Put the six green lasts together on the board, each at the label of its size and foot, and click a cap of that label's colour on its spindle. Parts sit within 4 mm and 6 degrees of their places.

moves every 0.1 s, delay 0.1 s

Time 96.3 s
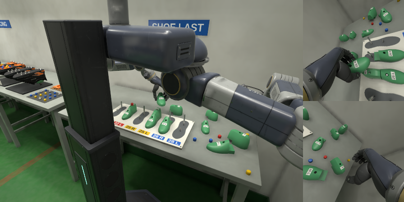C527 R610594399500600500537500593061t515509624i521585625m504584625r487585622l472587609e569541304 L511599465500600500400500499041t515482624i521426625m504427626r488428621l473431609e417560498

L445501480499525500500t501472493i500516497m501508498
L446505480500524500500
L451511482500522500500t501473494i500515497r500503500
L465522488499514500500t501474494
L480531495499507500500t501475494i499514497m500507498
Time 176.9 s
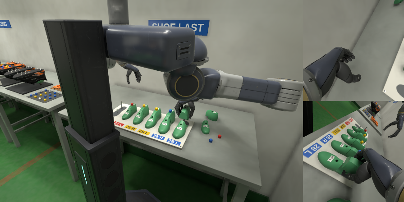C527 R545612440500600500409500542042t515517624i521573625m505575626r488574622l472570609e596545361 L467594524500600500412500452060t515491625i521416625m504416625r488415622l472413609e379539471

R500505499t503533491
R500504499
R500504499
R499504499
R499505499
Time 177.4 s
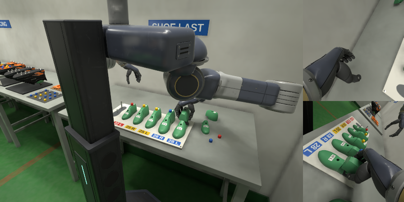C527 R545615440500600500409500542042t516517624i521573625m505575626r488573622l472570609e596547361 L467594524500600500412500452060t515491625i521416625m504416625r488415622l472413609e379539471

R500505499
R500504499
R500504499
R499505499
R499505499
